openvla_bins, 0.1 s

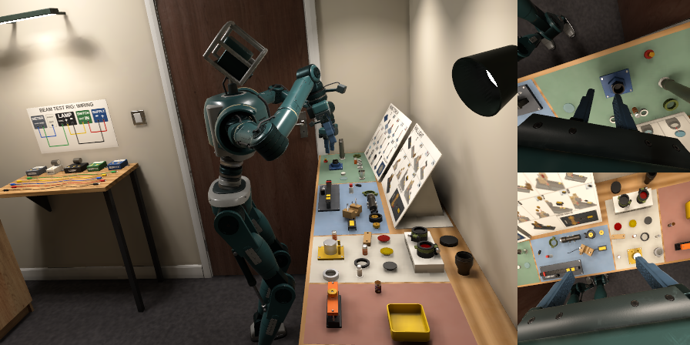R 243 -126 1321, 41 87 27, -13 35 -93, 110. L 357 -116 1996, 13 93 34, 64 -34 69, 34. Base. Camera 723, -14 -93 -34

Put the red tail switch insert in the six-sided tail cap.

128 128 128 128 128 128 255 124 125 142 128 120 124 80 128 128 128
